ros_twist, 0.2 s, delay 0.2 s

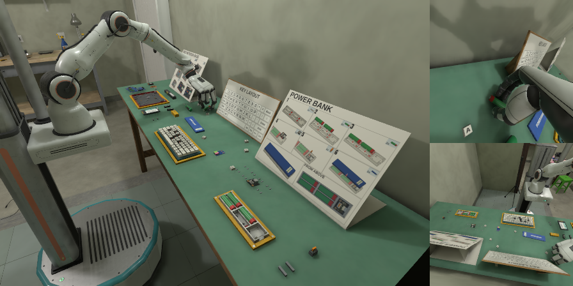R 753 105 24, 1 0 -100, 49 -87 0, 32, tips 21 39 177, 33 93 178, 9 93 178, -14 57 93, -30 55 84. Base. Camera 158 -1123 557, 40 77 -50, 88 -48 -3

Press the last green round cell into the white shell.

twist: {linear: {x: 0.002, y: 0.002, z: 0.007}, angular: {x: 0.00, y: 0.00, z: 0.00}}
gripper: {position: 0.031}
thumb: {thumb_x: 0.003, thumb_y: 0.006, thumb_z: -0.001}
index: {index_x: 0.000, index_y: 0.000, index_z: 0.000}
middle: {middle_x: -0.003, middle_y: -0.006, middle_z: -0.004}
ring: {ring_x: 0.000, ring_y: 0.000, ring_z: 0.000}
little: {little_x: 0.000, little_y: 0.000, little_z: 0.000}
cmd_vel: {linear: {x: 0.000, y: 0.000}, angular: {z: 0.00}}
